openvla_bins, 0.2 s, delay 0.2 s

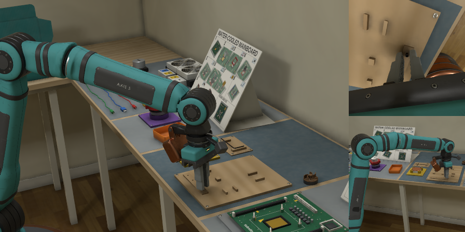R 77 184 1578, 8 93 36, -61 33 -72, 13. Camera 763, -8 -93 -35

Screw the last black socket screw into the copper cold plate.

128 128 128 128 128 128 30
